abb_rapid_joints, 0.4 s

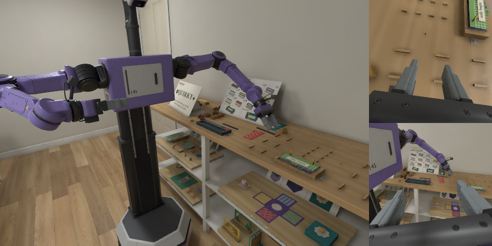R joints 136 89 35 117 150 86 -135, 371 -202 327, -18 98 -7, 95 19 23, 94. L joints 51 102 97 102 90 19 -9, 472 560 81, 67 -2 -74, -3 -100 0, 46. Torso joints 827. Base. Camera 1086 -372 505, -80 49 -35, 54 84 -5
T_ROB_R: MoveAbsJ [136.3,89.0,34.8,117.1,150.2,85.6,-135.4], vmax, fine, tool0;
T_ROB_R: g_MoveTo 94.0;
T_ROB_L: MoveAbsJ [51.0,101.7,97.0,101.8,90.5,18.5,-9.3], vmax, fine, tool0;
T_ROB_L: g_MoveTo 45.9;
Set_torso [826.9];
Set_base [0.0,0.0,0.0];

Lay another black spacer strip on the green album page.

T_ROB_R: MoveAbsJ [136.4,89.0,34.8,117.1,150.2,85.5,-135.4], vmax, fine, tool0;
T_ROB_L: MoveAbsJ [69.1,114.9,76.7,101.0,123.7,23.9,-54.9], vmax, fine, tool0;
